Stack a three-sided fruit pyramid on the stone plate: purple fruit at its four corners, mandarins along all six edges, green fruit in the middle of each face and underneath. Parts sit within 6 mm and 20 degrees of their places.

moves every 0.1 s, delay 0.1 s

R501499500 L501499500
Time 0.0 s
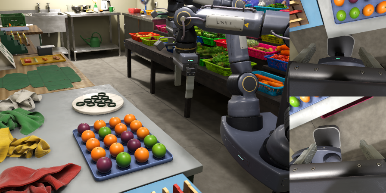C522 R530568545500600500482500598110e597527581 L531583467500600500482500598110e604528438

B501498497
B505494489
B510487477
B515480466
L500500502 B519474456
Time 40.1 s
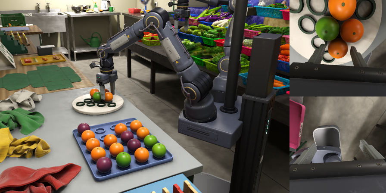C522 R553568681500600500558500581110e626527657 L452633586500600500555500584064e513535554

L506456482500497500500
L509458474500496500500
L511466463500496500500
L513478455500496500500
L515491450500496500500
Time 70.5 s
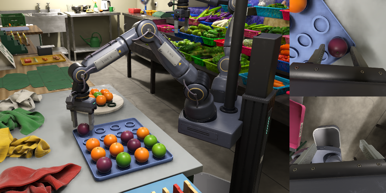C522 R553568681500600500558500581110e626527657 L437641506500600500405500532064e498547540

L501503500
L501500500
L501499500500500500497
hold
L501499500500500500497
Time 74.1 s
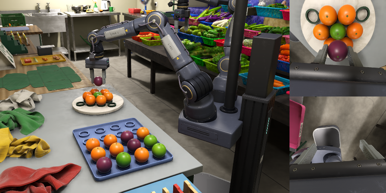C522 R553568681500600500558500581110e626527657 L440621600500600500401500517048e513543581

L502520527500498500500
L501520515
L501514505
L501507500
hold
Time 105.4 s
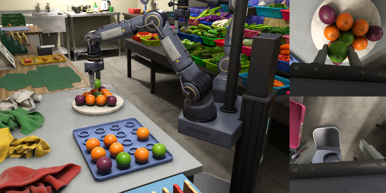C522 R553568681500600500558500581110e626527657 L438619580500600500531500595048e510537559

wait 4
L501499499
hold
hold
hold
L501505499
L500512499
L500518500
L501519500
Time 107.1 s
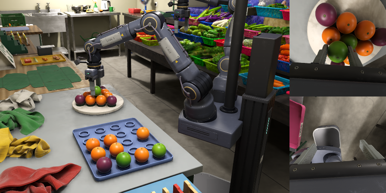C522 R553568681500600500558500581110e626527657 L438628579500600500531500595048e508539560

L501499500
hold
hold
hold
L501497499
L501494499
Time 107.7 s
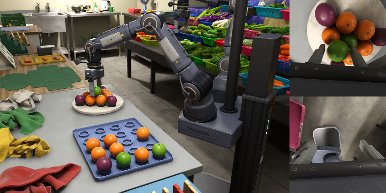C522 R553568681500600500558500581110e626527657 L438628580500600500531500595064e508539560

L501488499
L503481497
L509471492
L516463485
L525468474
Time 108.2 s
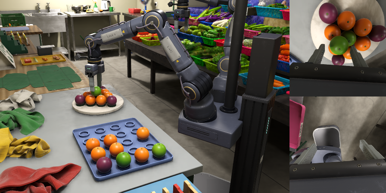C522 R553568681500600500558500581110e626527657 L440618577500600500531500595064e514535555

L533478464
L537490459
L537499458
L537506457
L537508456
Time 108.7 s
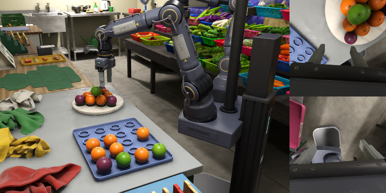C522 R553568681500600500558500581110e626527657 L457611558500600500531500595064e531527535

L536509455
L535509455
L534510455
L533510454
L532509454
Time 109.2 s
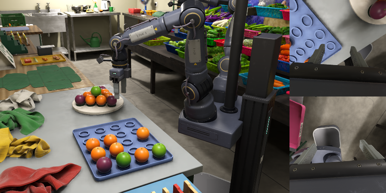C522 R553568681500600500558500581110e625527657 L476616534500600500531500595064e549528516

L531509454e532510474
L530509453e532511477
L530510452e531510482
L528509453e528509487
L527509452
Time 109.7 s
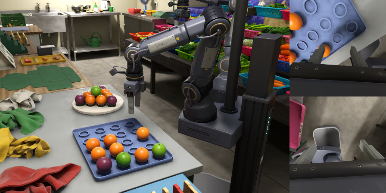C522 R553567681500600500558500581110e625527657 L492622509500600500531500595064e566534504

L527509450
L526509450
L524509451
L524510451e514511489
L520508456
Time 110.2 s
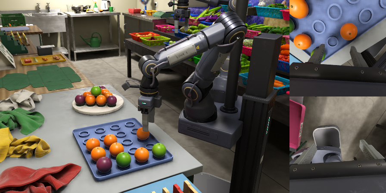C522 R553568681500600500558500581110e625527657 L506627482500600500531500595064e576539500

L517507461
L512504472
L507502484
L503501493
hold
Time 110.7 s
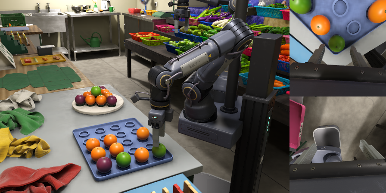C522 R553567681500600500558500581110e625527657 L512630467500600500531500595064e579542496

hold
hold
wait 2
L500499501
hold
hold
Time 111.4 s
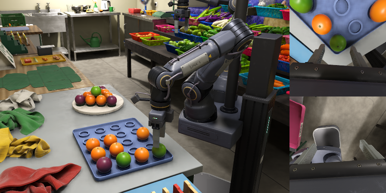C522 R553567681500600500558500581110e625527657 L512630467500600500531500595064e578542496

hold
L500509501
L500518501
L500524501
L500524500500500500495
L501518500
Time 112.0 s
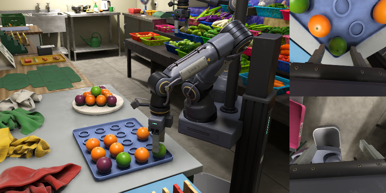C522 R553567681500600500558500581110e625527657 L512638467500600500531500595064e576544493

L501510500
L501504501
hold
L500499500500500500495
hold
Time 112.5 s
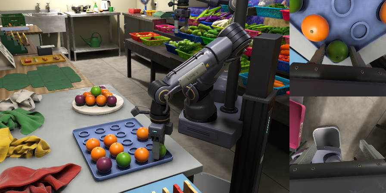C522 R553567681500600500558500581110e625527657 L512642467500600500531500595054e575545492

L501499500500500500495
hold
L500500501500500500495
hold
L500499500
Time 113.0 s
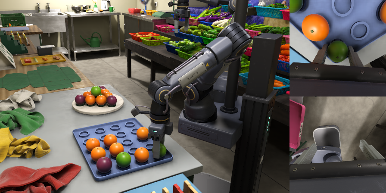C522 R553567681500600500558500581110e625527657 L512642467500600500531500595049e575545492

L501498500500500500496
L501497500
L501494501
L500488502
L498481504
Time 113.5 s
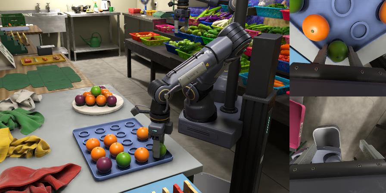C522 R553567680500600500558500581110e625527657 L512641467500600500531500595048e576544493

L492474513500501500500
L484469525500502500500e498489513
L477475536500502500500
L473483544501503500500
L471489546501503500500
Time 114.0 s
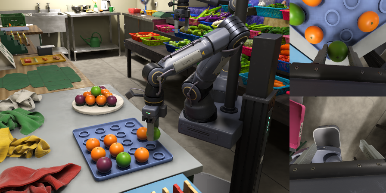C522 R553567681500600500558500581110e625527657 L504628479500600500534500594048e572538499

L470491547500503501500
L471492547500503501500
L470491548501503500500
L470491548501503500500e469491513
L470491548e469491517
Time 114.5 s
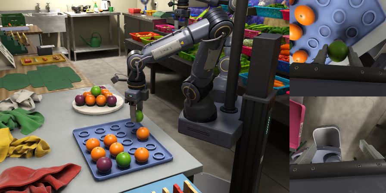C522 R553568681500600500558500581110e625527657 L488623504500600500539500592048e558532506

L470491547500502501500e468490524
L470491547500503500500e467490531
L470491547500503500500
L470491548501503501500
L471492547501503501500
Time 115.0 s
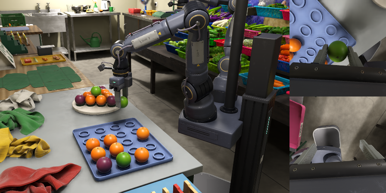C522 R553568681500600500558500581110e625527657 L472619530501600500543500590048e541527524

L471492546500503500500
L470491547500503500500
L470491547501503501500
L471491546501503501500
L471491546500503500500
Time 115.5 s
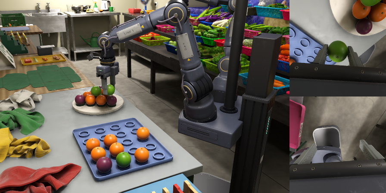C522 R553568681500600500558500581110e626527657 L455615555500600500548500588048e526528546

L471491546500503500500
L471492546
L471494546500502501500
L471498545500503501500
L476508538501503501500
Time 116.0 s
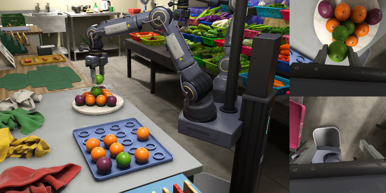C522 R553568681500600500558500581110e626527657 L439611581500600499552500585048e512537565

L482516530501502500500
L490517517
L496513506500501501500e494508510
L500506501
hold
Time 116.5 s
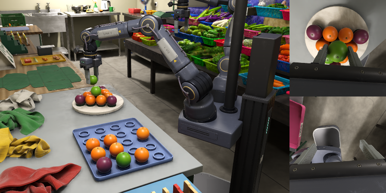C522 R553568681500600500558500581110e626527657 L432619592500600500555500584048e507544572

hold
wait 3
L501499498
hold
hold
hold
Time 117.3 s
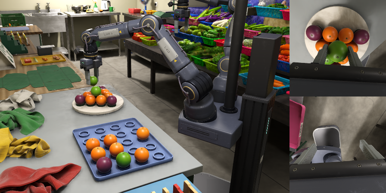C522 R553568681500600500558500581110e626527657 L432619591500600500555500584048e507544571

L501506500
L501513500
L501518499
L500518499
L501513500
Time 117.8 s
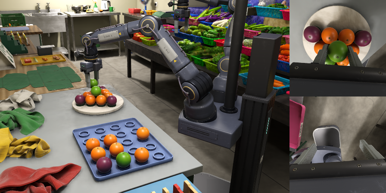C522 R553568681500600500558500581110e626527657 L432625591500600500555500584048e505545572

L501507500500500500516
hold
hold
hold
hold
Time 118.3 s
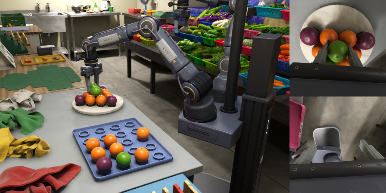C522 R553568681500600500558500581110e626527657 L432628591500600500555500584055e505546573

hold
hold
hold
L501498499
L501495499
L501489499
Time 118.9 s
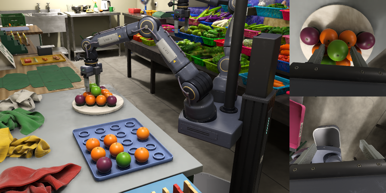C522 R553568681500600500558500581110e626527657 L432627591500600500555500584064e505546572

L501483499
L502472496
L504460491500499500500
L507454483
L510455475500499500500
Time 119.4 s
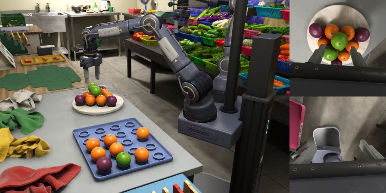C522 R553568681500600500558500581110e626527657 L434611588500600500554500584064e509541568

L513462465500498500500
L515470458
L517481453500498499500e518484475
L519488450e519485474
L519496449500499500500
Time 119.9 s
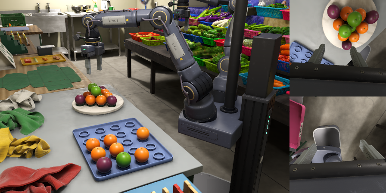C522 R553568681500600500558500581110e626527657 L441597565500600500552500586064e519532554

L519501450500498500500
L519505449
L518508450499498500500
L519510449
L519510451500499500500
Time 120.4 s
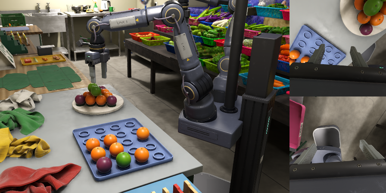C522 R553568681500600500558500581110e626527657 L451600538500600500549500587064e528528539

L518510450500498500500
L518511450
L519511450500498500500
L519511450
L519510450500498500500
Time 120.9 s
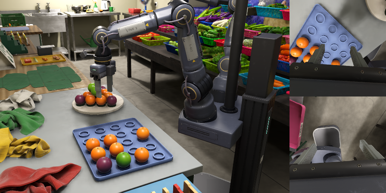C522 R553568681500600500558500581110e626527657 L460607512500600501546499589064e534527529

L518510450499498500500
L519510450
L519511451500499500500
L519511449500498500500
L518510450
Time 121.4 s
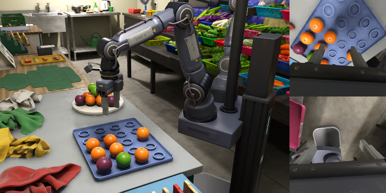C522 R553568681500600500558500581110e625527657 L470613485500600501544499590064e529529529

L518511450499498500500
L519512450
L519515451500498500500
L517519454e470522485
L513523464499499500500e475521485
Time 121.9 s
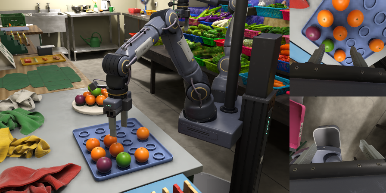C522 R553568681500600500558500581110e626527657 L479621459500600501541499591064e514537524

L510525474499499501500e482518487
L506520487499499501500
L504515494
L502507499
hold
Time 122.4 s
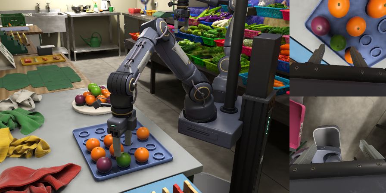C522 R553568681500600500558500581110e625527657 L482630452500600500540500592064e509543519

hold
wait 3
L501499501
hold
L501499501
hold
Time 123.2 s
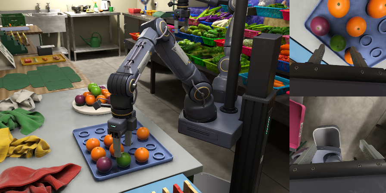C522 R553568681500600500558500581110e625527657 L482630452500600500540500592064e509543520

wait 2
L501508500
L501517500
L501523500
L501524500500500500495
L502518501
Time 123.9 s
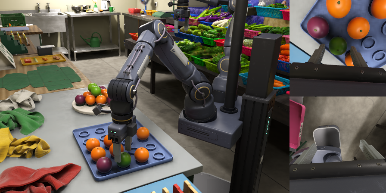C522 R553568681500600500558500581110e625527657 L481638452500600500540500592064e506546518

L502510500
L501503500500500500495
hold
L501498500500500500495
hold
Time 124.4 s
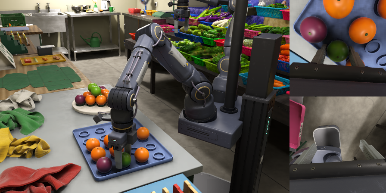C522 R553568681500600500558500581110e625527657 L482642452500600500540500592052e505548517

L501499500500500501495
hold
hold
L501499501500500500496
hold
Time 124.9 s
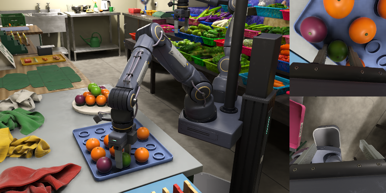C522 R553568681500600500558500581110e625527657 L482642452500600500540500592048e505548517

L501498500
L501496500
L501493500
L501489501
L500483504
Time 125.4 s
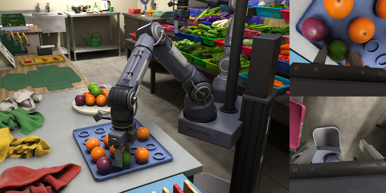C522 R553568681500600500558500581110e625527657 L482640452500600500540500592048e506546518

L498474512500499500500
L495466523500498500500
L492469536500498500500e521476524
L490478546500498500500
L488487551500497499500
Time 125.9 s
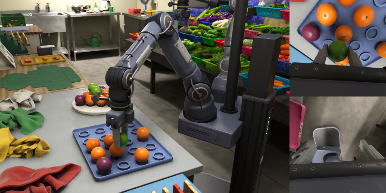C522 R553568681500600500558500581110e625527657 L478626467500600500537500593048e516536527

L487491553501497500500
L487494553501497500500
L487494554501497500500
L487494553500496500500
L487494552500495500500
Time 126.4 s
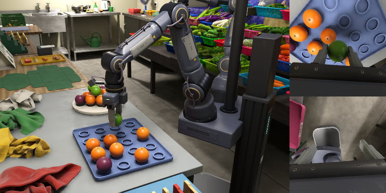C522 R553568681500600500558500581110e625527657 L470623495500600500531500595048e529528532

L487494553501493500500
L487494553501492500500e504497508
L487494552500492500500e500498513
L488494552500491500500e497499517
L488494553501490500500
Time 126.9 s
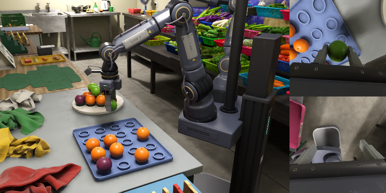C522 R553568681500600500558500581110e625527657 L463620523500600499517500599048e532527537

L487494553501489500500
L487494553500488500500
L487494552500487501500
L487494553501486501500
L487494552501486500500
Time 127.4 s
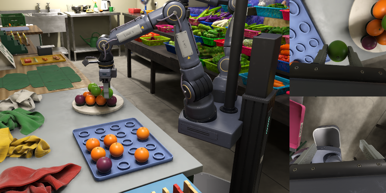C522 R553568681500600500558500581110e626527657 L456617552500600500494500600048e528528552

L487494551500486500500
L487494553500485500500e491510540
L488495552501485500500e492512539
L488495550501485500500
L489499545500486501500
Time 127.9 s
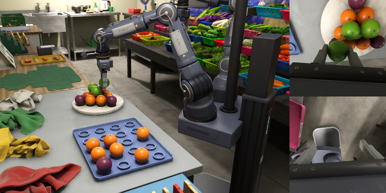C522 R553568681500600500558500581110e626527657 L448615580501600500467500594048e523534572

L491505536500489501500
L495509523501492500500
L498509509501495500500
L499505501
L500502499
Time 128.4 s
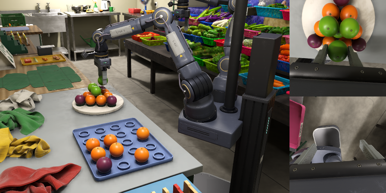C522 R553568681500600500558500581110e626527657 L446619591500600500455500589048e520538579

hold
hold
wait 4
L501499498
hold
L501499499
